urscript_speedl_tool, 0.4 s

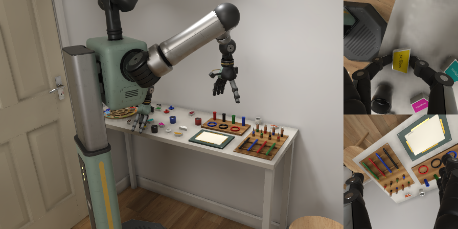R 235 523 1487, 0 100 0, -48 0 88, 126, tips 0 -75 145, 23 74 147, 0 74 147, -23 74 147. L -216 777 1760, -20 98 2, 28 3 96, 26, tips 0 23 145, 23 -103 129, 0 -21 147, -23 -102 129. Base. Camera 797, -2 38 93, 100 6 0

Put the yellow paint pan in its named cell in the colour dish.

speedl(in_tool([0.000, 0.000, 0.000, 0.00, 0.00, 0.00]), a=5) # right
rq_move(0) # right
set_thumb([0.000, 0.000, 0.000]) # right
set_index([0.000, 0.000, 0.000]) # right
set_middle([0.000, 0.000, 0.000]) # right
set_ring([0.000, 0.000, 0.000]) # right
speedl(in_tool([0.019, 0.010, -0.047, -0.03, 0.01, 0.14]), a=5) # left
rq_move(235) # left
set_thumb([0.000, -0.010, -0.005]) # left
set_index([0.000, 0.021, 0.017]) # left
set_middle([0.000, 0.012, -0.007]) # left
set_ring([0.000, 0.019, 0.014]) # left
set_base([0.000, 0.000, 0.000])
